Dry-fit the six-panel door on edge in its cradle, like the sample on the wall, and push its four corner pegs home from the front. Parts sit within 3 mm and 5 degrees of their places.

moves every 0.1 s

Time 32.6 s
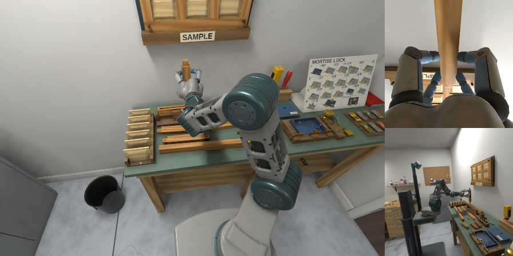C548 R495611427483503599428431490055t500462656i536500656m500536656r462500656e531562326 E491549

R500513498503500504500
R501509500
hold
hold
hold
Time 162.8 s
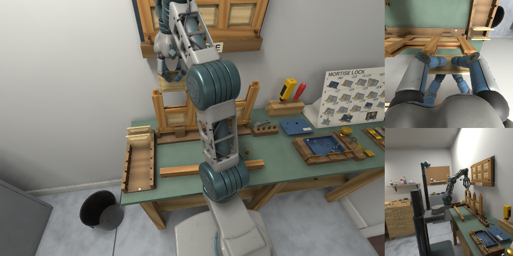C548 R483589396497600506419494559022t500480656i520500657m500521657r479500657e512557335 E491549

R499504500499501500500t500511495m499478488r522500488
R499505501498501499500
R499506502498500499500
R499507503497500499500
R499508502497500499500
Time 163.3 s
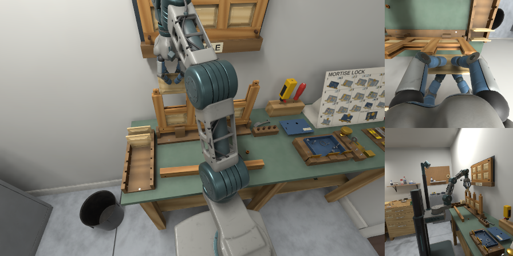C548 R482592397499600502420498559022t500480656i520500657m500521657r479500657e511558337 E491549

R499510501498500499500
R500512500499500499500
R500516500m499478488
R500521500m499478488
R500526500m499478488
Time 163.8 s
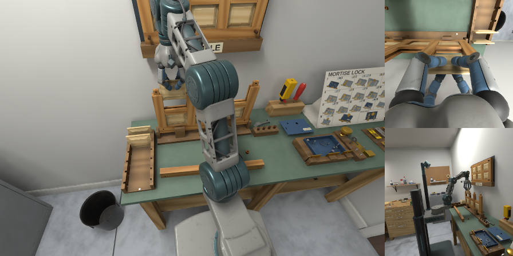C548 R482600397500600500420500559022t500480656i520500657m500521657r479500657e512558336 E491549

R500529500m499478488
R500527499m499478488
R501521499m499478488e499498495
R501512500m499478488e497500497
Rm499478488e498500499
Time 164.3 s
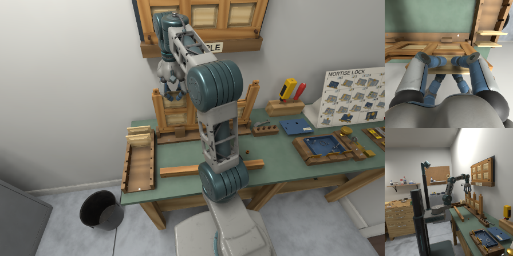C548 R482612397500600500420500560022t500480656i520500657m500521657r479500657e513556332 E491549

Rm499478488
Rm499478488
Rt500508497i485500492m499483492r517500492
Rt500503499i495500498m500494498r506500498
Rt500499500i501500500m500501500r499500500
Rt500497500i503500500m500503500r497500500
Rt500495500i505500500m500505500r495500500
Rt500493500i507500500m500507500r493500500
Rt500492501i508500500m500506500r493500500
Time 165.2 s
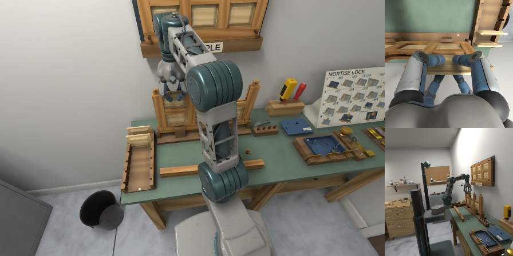C548 R482612397500600500420500559031t500475656i524500657m500525657r475500657e512556332 E491549

Rt500496501i504500500r496500500
R500498500m500501500r499500500
R500487500
R500475499i501500500m500501500r499500500
R499468499
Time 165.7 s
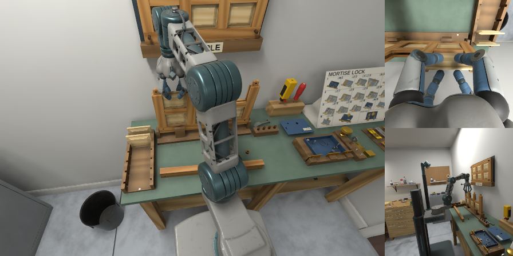C548 R482607397500600500420500559041t500470657i530500657m500530657r470500657e512556333 E491549

R497468498t500499500
R491474494
R483480489
R472487482
R463493477
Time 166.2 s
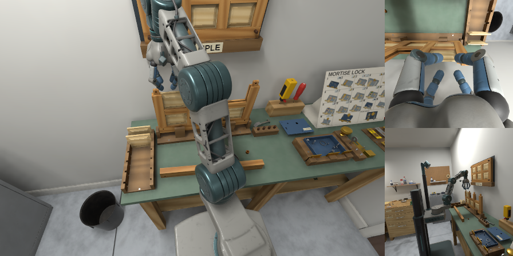C548 R475594392500600500420500559043t500469657i531500657m500531657r469500657e507558334 E491549

R457500475
R455506477
R459514483
R465521488
R470532492
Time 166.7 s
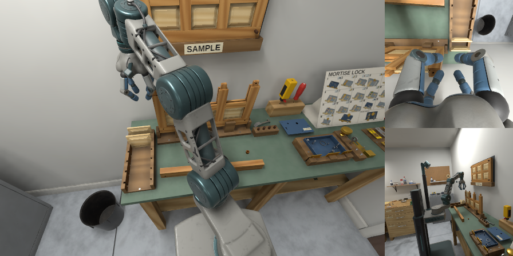C548 R453599382500600500420500560043t500469657i531500657m500531657r469500657e496559330 E491549

R474540494
R479545495
R483547495
R486549494e499501500
R488550494e498502503
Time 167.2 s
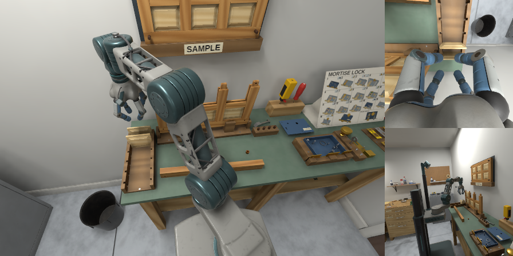C548 R441624379500600500420500559043t500469657i531500657m500531657r469500657e493559328 E491549

R492549496
R494546497
R496537498
R499526499
R500513499
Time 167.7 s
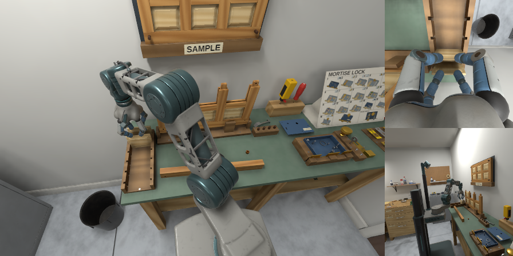C548 R438646377500600500420500559043t500469657i531500657m500531657r469500657e490561330 E491549

hold
hold
hold
R501507501500501500500
R501515501
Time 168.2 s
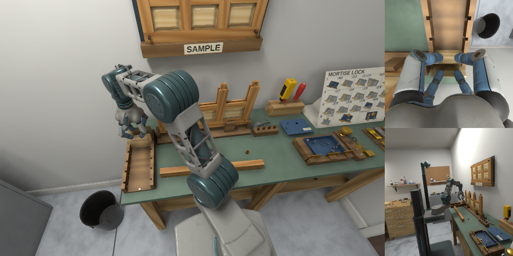C548 R438649377500600500420500560043t500469657i531500657m500531657r469500657e489562331 E491549

R501518501
R501517500
R501516500
R500515500
R500509500
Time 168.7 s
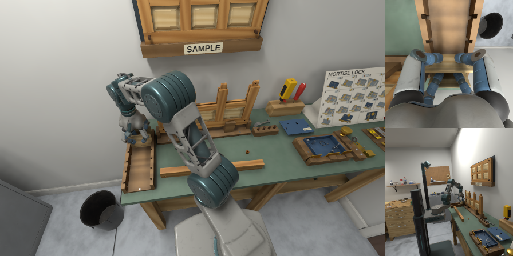C548 R439658377500600500420500560043t500469657i531500657m500531657r469500657e488564332 E491549

hold
hold
Rt500505500i496500500m500496500r504500500
hold
Rt500505500m500496500r504500500
Rt500505500i496500500m500496500r504500500
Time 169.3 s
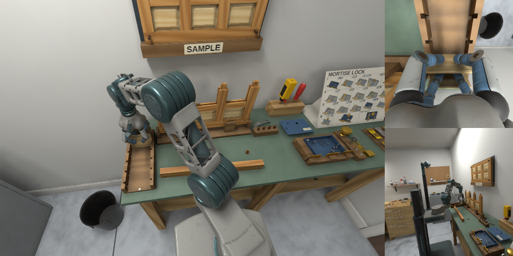C548 R438658377500600500420500560036t500473657i528500657m500528657r472500657e488564333 E491549

Rt500505500i496500500m500496500r504500500
Rt500505500m500496500r504500500
Rt500505500i496500500m500496500r505500500
Rt500499500i496500501m500501500r499500500
Rm500501500r499500500
Rt500505498i497500499m500495498r506500498
Rt500511496i489500494m500485494r515500494
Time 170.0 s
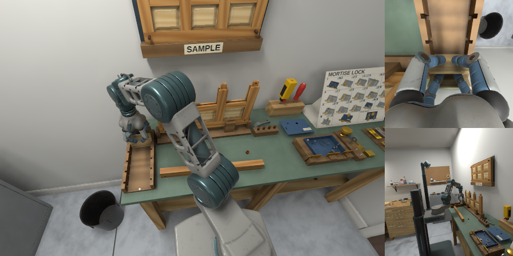C548 R438658377500600500420500560028t500478658i522500658m500525658r475500658e488564333 E491549

Rt500516493i481500489m500478489r523500489
R500498500t500516492i479500488m500477488r523500488
R500487500
R500475500i481500489m500479489
R500471500
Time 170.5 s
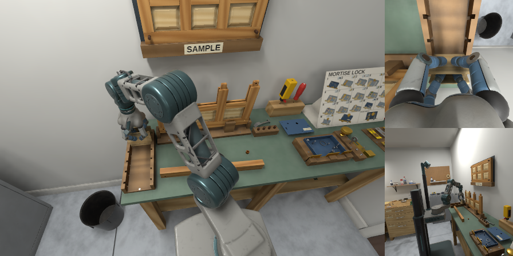C548 R439652377500600500420500560022t500481657i520500656m500522657r478500657e489562331 E491549

R500474500
R500484500
hold
hold
R500500500
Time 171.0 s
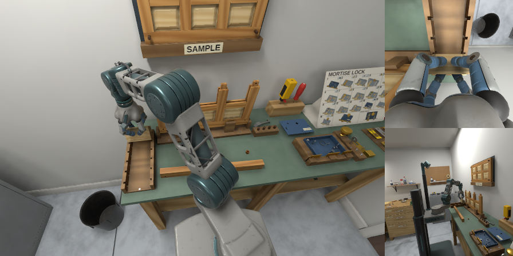C548 R439645377500600500420500560022t500481657i520500656m500522657r478500657e490561330 E491549

R500497500
R501486500
R502473500i482500490
R505459501
R508451501
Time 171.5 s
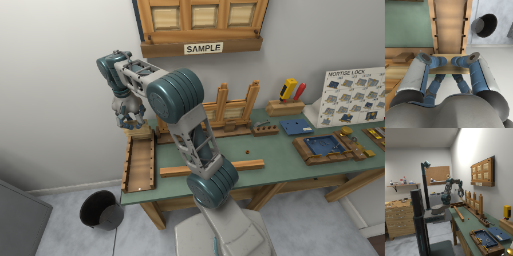C548 R440632377500600500420500560022t500481657i520500656m500522657r478500657e492560328 E491549

R513448502
R518449503
R524451504e508496495
R529454505
R534458506
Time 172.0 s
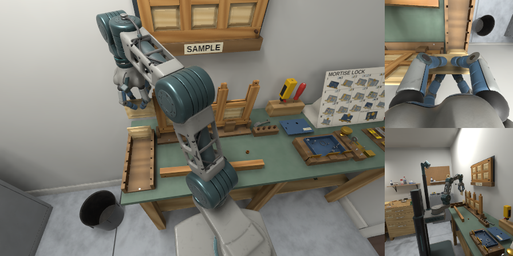C548 R450608379499600500420499560022t500481657i520500656m500522657r478500657e497557326 E491549

R540462509
R543467511499501500500
R545471512i483500491m501478489r523500488
R547475513501500500500
R549478514502500500500
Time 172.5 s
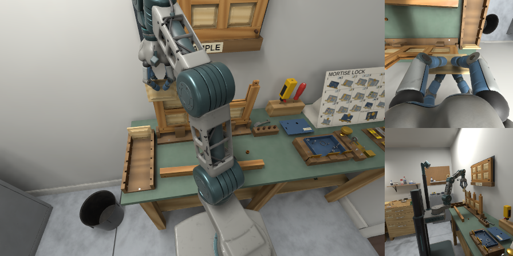C548 R476589385499600501420498560022t500481657i520500656m500521657r478500657e508556328 E491549

R549480514503501501500
R550482514505501502500
R550483514507500501500
R550484514507500500500
R549489516506501500500
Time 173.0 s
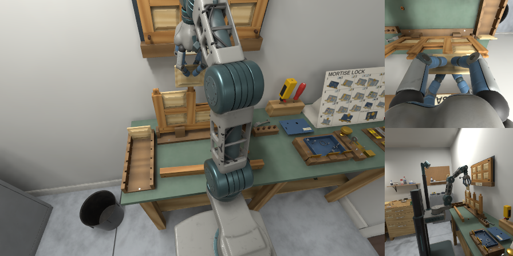C548 R502580394496599512421490560022t500481657i520500656m500521657r478500657e521554328 E491549

R547494517505501500500
R538500515502500499500
R525507512499500498500m501479489
R512514510496500498500m501479489
R505517508494500499500i483500492m501479489
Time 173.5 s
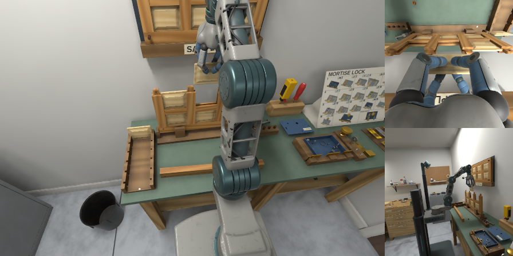C548 R517583400498599510421492561022t500481657i520500656m500521657r478500657e529554332 E491549

R501516506494500499500m501479489
R500515505494500499500m501479489
R499509502m501479488
Rm502479488
Rm502479488
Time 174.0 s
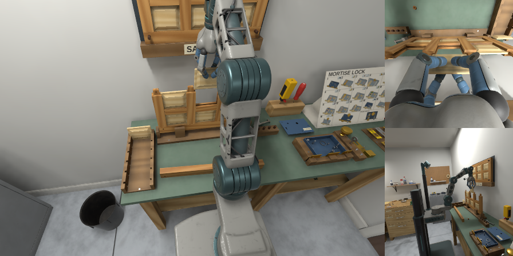C548 R517588402499600504421497561022t500481657i520500657m500521656r478500657e528556336 E491549

Rm502479489r523500487
R500501501m502479489
R500502500499500499500m502479489
R499503500m502479489
R499505501498499499500m502479489
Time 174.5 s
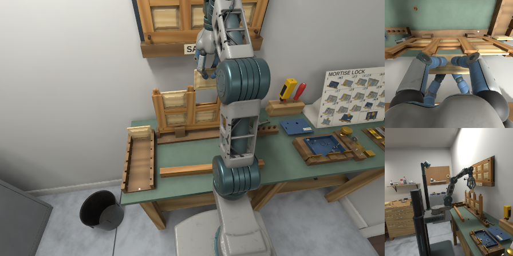C548 R517589402500600503421498561021t500481657i520500657m500521656r479500657e528556337 E491549

R500506501498500500500m502479489
R500509501498500500500m502479489
R500513500i483500491m502479489
R500520500m502479489
R500526500m502479489
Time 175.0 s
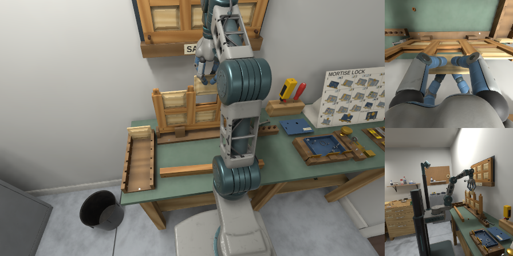C548 R517597402500600500420500561021t500481657i520500657m500521656r479500657e528556336 E491549

R500530500m502479489
R500530500i484500492m502479489
R500527499m502479489
R500521499m503479489
R500512500m503479489
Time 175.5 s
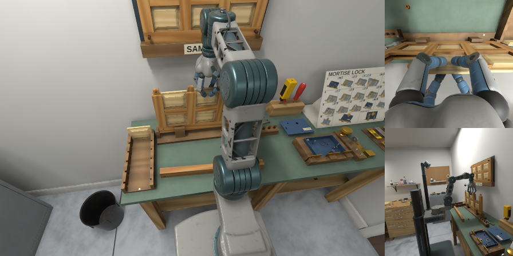C548 R517611402500600500420500561021t500481657i520500657m500521656r479500657e530554332 E491549

R500504500m503479489
Rm503479489
Rm503479489
Rt500512494i488500494m502484492r518500491
Rt500504498i496500498m501494497r506500497
Rt500499500i501500500m500501500r499500500
Rt500497500i503500500m500503500r497500500
Rt500495500i505500500m500505500r495500500
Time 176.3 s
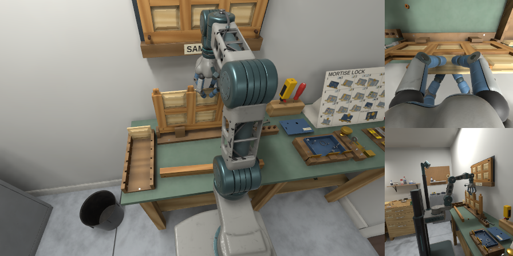C548 R517612402500600500420500561027t500478657i523500657m500524657r476500657e530554332 E491549

Rt500493500i506500500m500506500r494500500
Rt500493500i507500500m500506500r494500500
Rt500496500i503500500m500502500r498500500
R500497500t500499500
R500485500
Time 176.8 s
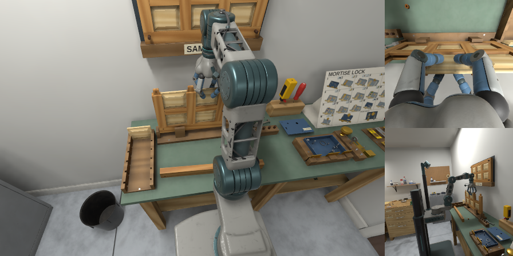C548 R517611402500600500420500561039t500471657i529500657m500529657r471500657e530554332 E491549

R500473500t500498501i502500501m500502501r499500501
R499470499
R495472499t500498500
R483476497i501500500r499500500
R470480494
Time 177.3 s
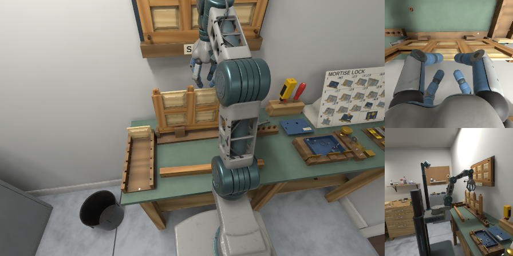C548 R512596401500600500421500561042t500469657i530500658m500530658r470500658e527556334 E491549

R457485490
R450489488
R447492485
R447493482
R448494479
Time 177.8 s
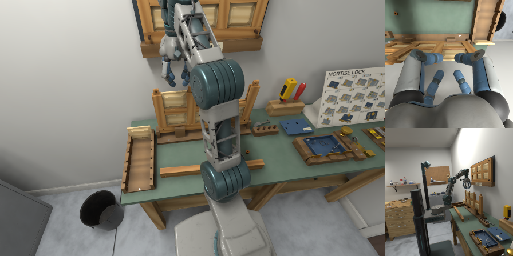C548 R488591394501600500421500561042t500469657i530500657m500531658r469500658e514557335 E491549

R449495477501499501500
R450499478
R450504480
R451514488499500500500
R453523496
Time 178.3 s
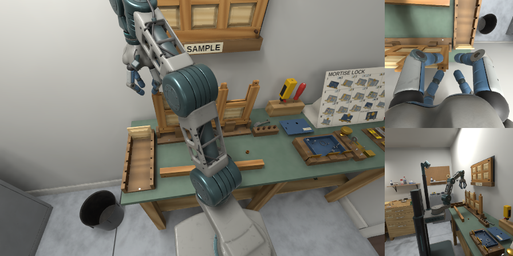C548 R458594384500600501420500560042t500469657i530500657m500531658r469500658e500559332 E491549

R458531503
R463538507
R469544508
R475549509
R481551508500500501500
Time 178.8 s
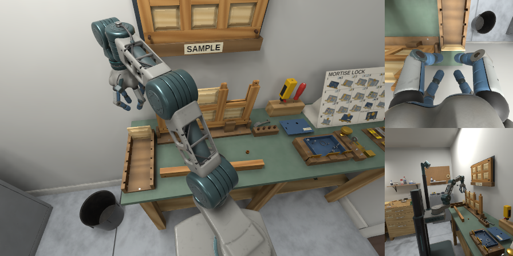C548 R441617387501600500420501560043t500469657i530500657m500531658r469500658e489564335 E491549

R486553507
R491555505
R495553503
R498545503
R500534502
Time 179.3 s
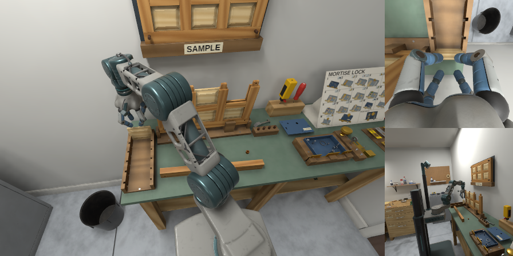C548 R436642389500600500420501560043t500469657i530500657m500531658r469500658e486568338 E491549

R501519501
hold
hold
hold
R501507500
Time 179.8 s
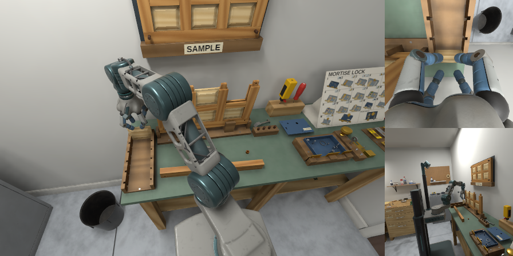C548 R436647390500600500420500560043t500469657i530500657m500531658r469500658e486568338 E491549

R502515500
R501518500
R500517500
R500516499
R500515499
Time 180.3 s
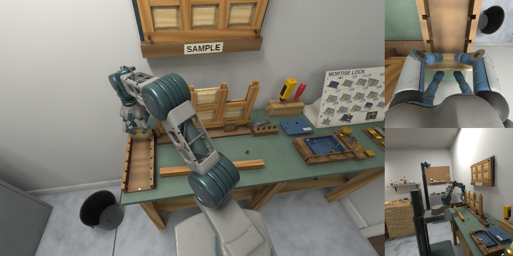C548 R437656389500600500420500560043t500469657i530500657m500531658r469500658e485569340 E491549

R500509500
hold
hold
Rt500504500i495500500m500495500r506500500
hold
Rt500504500i495500500m500494500
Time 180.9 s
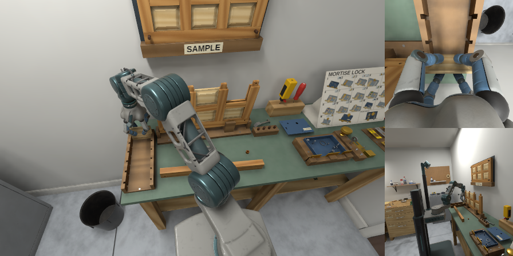C548 R437658389500600500420500560037t500472657i527500658m500528658r473500658e485570340 E491549

Rt500504500i495500500m500494500r506500500
Rt500504500i495500500m500494500r506500500
Rt500504500i495500500m500494500r506500500
Rt500505501i500500499m500499500r501500500
Rt500503499i494500497m500494497r506500497
Rt500508496i485500493m500486493r515500493
